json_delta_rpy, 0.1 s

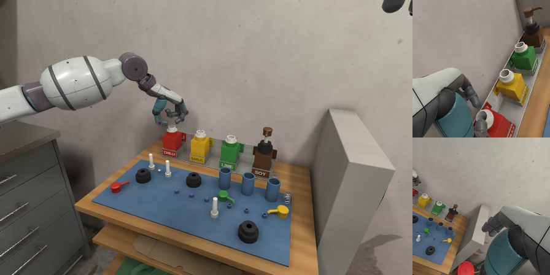R 521 -330 509, 0 0 -100, 100 0 0, 119, tips 21 -14 152, 30 130 154, 6 130 155. L 903 206 132, -1 0 -100, -87 49 0, 13, tips 24 -35 133, 26 -82 135, 9 -54 93. Camera 255 -270 472, 80 40 -44, 46 -89 2

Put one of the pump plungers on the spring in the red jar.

{"left": {"position": {"x": -19.2, "y": 0.4, "z": 0.3}, "rotation": {"roll": 0.0, "pitch": -0.1, "yaw": 1.6}}}
